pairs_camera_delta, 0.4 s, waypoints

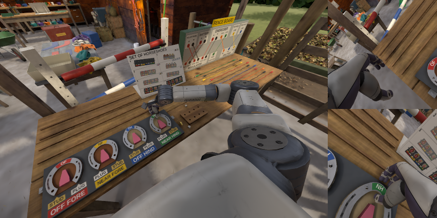R -59 35 678, 3 75 66, -58 -52 62, 39, tips 15 19 124, 21 71 125, 6 74 125, -12 68 121, -28 69 110. L -599 178 348, 0 66 75, 23 73 -64, 67, tips 15 -6 124, 24 -87 126, 6 -88 125, -10 -41 66, -22 -39 60. Base. Camera 1424, 0 -67 -75

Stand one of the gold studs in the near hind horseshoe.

R: position x=+5 y=-23 z=-19 rotation rx=+0.7 ry=+2.2 rz=+2.8 grip=-4 thumb thumb_x=+0 thumb_y=+3 thumb_z=+0 index index_x=+0 index_y=+0 index_z=+0 middle middle_x=-2 middle_y=-2 middle_z=+1 ring ring_x=+0 ring_y=+4 ring_z=+0 little little_x=+1 little_y=+5 little_z=-1 | L: position x=+0 y=+0 z=+0 thumb thumb_x=+0 thumb_y=+0 thumb_z=+0 index index_x=+0 index_y=+0 index_z=+0 middle middle_x=+0 middle_y=+0 middle_z=+0 ring ring_x=+0 ring_y=+0 ring_z=+0 little little_x=+1 little_y=+0 little_z=-1 | base forward=+0 left=+0 turn_left=+0.0
